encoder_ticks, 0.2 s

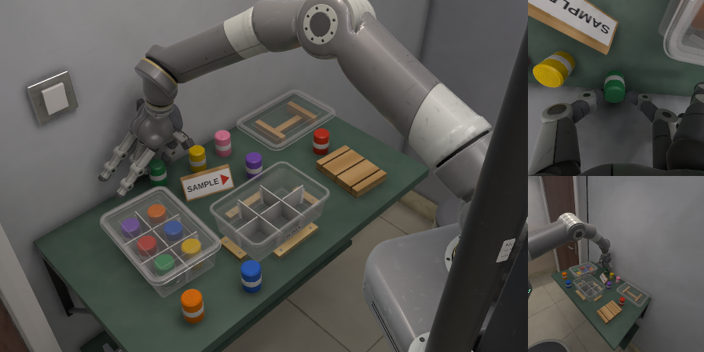R joints -21 62 28 66 -46 53 -83, 680 452 68, 19 16 -97, -53 85 4, 37, tips 0 -34 176, 30 125 157, 0 26 178, -30 123 159. Torso joints 849. Base. Camera -369 475 930, 72 -20 -67, -28 -96 -2
1811,2749,2366,2794,1523,2648,1104,37,0,-34,176,30,125,157,0,26,178,-30,123,159,849,0,0,2048

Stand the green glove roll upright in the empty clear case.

1811,2749,2366,2793,1523,2649,1104,22,0,-33,176,30,122,160,0,23,178,-30,123,159,849,0,0,2048
